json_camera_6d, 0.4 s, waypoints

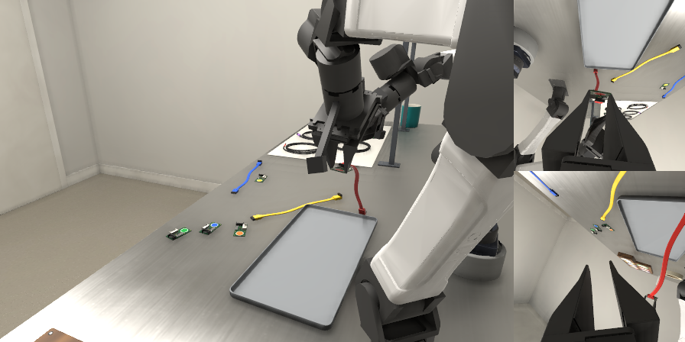R 201 -70 843, -79 61 -9, 59 70 -40, 27. L 138 -10 598, 28 59 76, -82 -26 50, 24. Camera 1193, -2 -94 -35
{"right": {"position": [0.201, -0.070, 0.843], "rotation": [0.183, 0.368, 0.912, 0.588, 0.703, -0.401], "gripper": 0.027}, "left": {"position": [0.138, -0.010, 0.598], "rotation": [-0.494, 0.762, -0.418, -0.825, -0.258, 0.503], "gripper": 0.024}}

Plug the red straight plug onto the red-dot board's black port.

{"right": {"position": [0.105, 0.004, 0.842], "rotation": [0.546, 0.431, 0.719, 0.545, 0.468, -0.695], "gripper": 0.027}, "left": {"position": [0.103, 0.099, 0.554], "rotation": [-0.297, 0.888, -0.351, -0.904, -0.143, 0.402], "gripper": 0.014}}
